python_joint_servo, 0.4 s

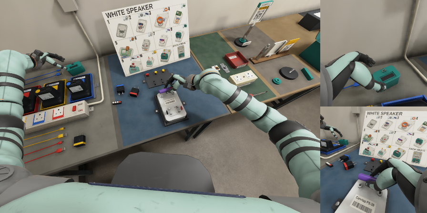R joints 44 38 -45 105 72 -53 63, 475 3 70, -24 62 -75, 93 37 1, 6, tips 13 26 104, 13 52 106, 5 37 56. L joints 33 54 8 54 83 -61 35, 604 564 78, 34 -47 -82, -81 -59 0, 62, tips 13 -2 104, 18 -77 106, 4 -77 105. Torso joints 234. Base. Head 4 54. Camera 134 7 539, 47 4 -88, 7 -100 -1
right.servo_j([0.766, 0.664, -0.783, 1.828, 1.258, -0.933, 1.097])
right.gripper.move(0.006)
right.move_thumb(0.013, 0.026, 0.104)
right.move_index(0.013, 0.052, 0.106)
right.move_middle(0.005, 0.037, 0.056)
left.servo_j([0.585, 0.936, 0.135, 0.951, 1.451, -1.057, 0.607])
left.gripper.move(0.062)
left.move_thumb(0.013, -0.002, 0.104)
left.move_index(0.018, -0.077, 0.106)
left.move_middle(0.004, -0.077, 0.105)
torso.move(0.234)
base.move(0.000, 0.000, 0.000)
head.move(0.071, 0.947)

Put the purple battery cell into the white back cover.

right.servo_j([0.565, 0.835, -0.728, 2.188, 1.145, -0.979, 1.282])
right.gripper.move(0.000)
right.move_thumb(0.014, 0.036, 0.101)
right.move_index(0.014, 0.043, 0.103)
right.move_middle(0.005, 0.037, 0.053)
left.servo_j([0.587, 0.935, 0.134, 0.947, 1.450, -1.055, 0.605])
left.move_middle(0.004, -0.076, 0.104)
